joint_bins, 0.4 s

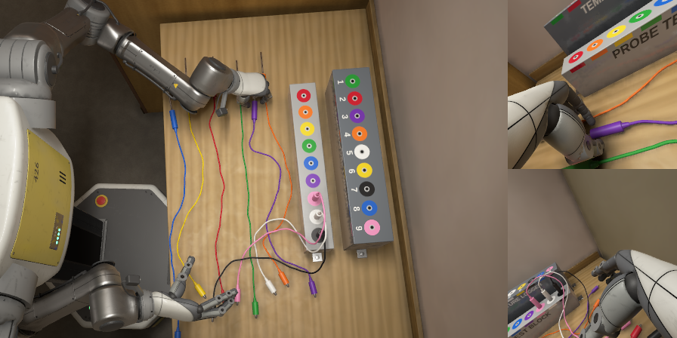R joints -29 9 -36 139 -28 -46 90, 407 -112 213, 54 67 -50, 78 -63 0, 104, tips 9 -10 133, 25 112 135, 7 113 135, -11 113 131. L joints -4 45 -30 110 4 -59 63, 494 386 15, 1 -4 -100, -96 -29 0, 14, tips 15 -30 134, 16 -74 135, 7 -48 76, -11 -43 69. Torso joints 856. Base. Camera 512 -169 1460, -1 24 -97, 100 2 -1

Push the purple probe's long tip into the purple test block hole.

128 128 128 128 128 128 128 255 128 128 128 128 128 128 128 128 128 128 128 128 137 127 115 138 109 97 119 0 129 111 123 130 145 124 128 128 126 128 128 126 128 128 128 128
